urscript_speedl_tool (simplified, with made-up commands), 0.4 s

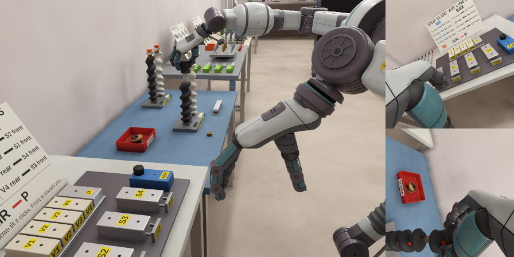R -56 342 1520, -19 85 49, -94 -1 -35, 37, tips 22 27 153, 34 83 154, 9 87 155. L 108 335 504, 0 100 0, 100 0 0, 119, tips 22 14 152, 30 -130 154, 6 -130 154. Base. Camera 664, -1 40 92, 100 4 0

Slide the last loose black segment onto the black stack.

right: speedl(in_tool([0.057, -0.003, 0.092, 0.00, 0.00, 0.00]), a=5)
right: rq_move(206)
right: set_thumb([-0.003, 0.001, 0.000])
right: set_index([0.000, 0.000, 0.000])
right: set_middle([0.000, 0.000, 0.000])
left: speedl(in_tool([0.000, 0.000, 0.000, 0.00, 0.00, 0.00]), a=5)
left: rq_move(0)
left: set_thumb([0.000, 0.000, 0.000])
left: set_index([0.000, 0.000, 0.000])
left: set_middle([0.000, 0.000, 0.000])
set_base([0.000, 0.000, 0.000])
